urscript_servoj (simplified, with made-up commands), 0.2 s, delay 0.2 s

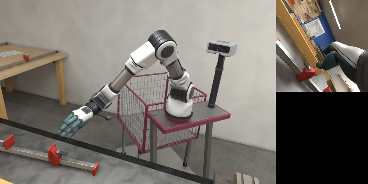R joints 57 39 -38 116 -34 -68 9, 426 -782 129, 16 -75 -64, 69 -38 62, 54, tips 24 37 125, 21 106 124, 4 106 125, -12 50 118. Camera 1209 -861 667, -82 41 -41, 42 90 6
servoj([0.9918, 0.6822, -0.6549, 2.0305, -0.5996, -1.1837, 0.1566])
rq_move(111)
set_thumb([0.024, 0.037, 0.125])
set_index([0.021, 0.106, 0.124])
set_middle([0.004, 0.106, 0.125])
set_ring([-0.012, 0.050, 0.118])

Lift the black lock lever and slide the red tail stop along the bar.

servoj([0.9798, 0.7694, -0.6377, 2.0349, -0.5011, -1.2379, 0.0560])
set_ring([-0.012, 0.051, 0.118])
